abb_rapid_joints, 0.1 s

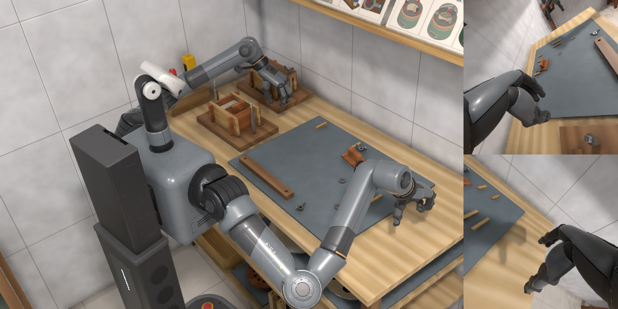R joints -10 57 31 119 55 -86 17, 464 -523 120, 0 0 -100, 98 -20 0, 90, tips 16 -8 123, 28 97 126, 6 101 125, -13 41 67. L joints 62 50 -35 88 95 -81 -31, 635 126 161, 1 -2 -100, -25 97 -2, 31, tips 17 -23 124, 26 -71 124, 6 -70 125, -13 -40 67. Torso joints 541. Base. Camera -535 -1019 1163, 50 62 -60, 71 -69 -12
T_ROB_R: MoveAbsJ [-9.7,57.1,30.6,119.2,55.5,-85.6,17.4], vmax, fine, tool0;
T_ROB_R: g_MoveTo 90.4;
T_ROB_R: Set_thumb [16.3,-8.1,123.0];
T_ROB_R: Set_index [28.1,96.6,126.3];
T_ROB_R: Set_middle [5.6,101.0,124.7];
T_ROB_R: Set_ring [-13.1,40.5,66.8];
T_ROB_L: MoveAbsJ [61.8,49.7,-34.7,87.9,95.2,-81.3,-31.3], vmax, fine, tool0;
T_ROB_L: g_MoveTo 30.6;
T_ROB_L: Set_thumb [16.9,-23.3,123.7];
T_ROB_L: Set_index [25.7,-70.6,124.3];
T_ROB_L: Set_middle [5.6,-70.2,124.5];
T_ROB_L: Set_ring [-13.1,-40.3,66.5];
Set_torso [541.5];
Set_base [0.0,0.0,0.0];

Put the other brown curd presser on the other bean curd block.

T_ROB_R: MoveAbsJ [-9.6,57.1,30.5,119.3,55.5,-85.7,17.5], vmax, fine, tool0;
T_ROB_R: g_MoveTo 90.7;
T_ROB_R: Set_thumb [16.3,-8.0,123.0];
T_ROB_R: Set_index [28.5,101.4,124.9];
T_ROB_R: Set_middle [5.6,101.0,124.6];
T_ROB_R: Set_ring [-13.2,40.3,66.4];
T_ROB_L: MoveAbsJ [61.9,49.7,-34.7,87.6,95.2,-81.3,-31.5], vmax, fine, tool0;
T_ROB_L: g_MoveTo 30.3;
T_ROB_L: Set_thumb [17.0,-23.1,123.7];
T_ROB_L: Set_index [25.4,-70.7,124.2];
T_ROB_L: Set_middle [5.6,-70.3,124.5];
T_ROB_L: Set_ring [-13.2,-40.5,66.3];
Set_base [-2.3,0.1,-5.6];
